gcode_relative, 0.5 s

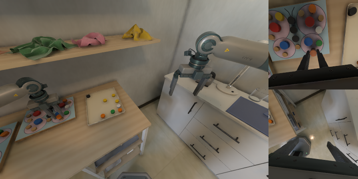R 515 -270 240, 0 0 -100, 0 -100 0, 128. L 478 517 58, 0 0 -100, 52 -85 0, 30. Base. Camera 139 2 585, 76 1 -65, 1 -100 0

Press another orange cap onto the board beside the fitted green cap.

T2 G91 G1 X1.3 Y-0.5 Z-11.2 A0.0 B0.0 C-0.2 S0.0
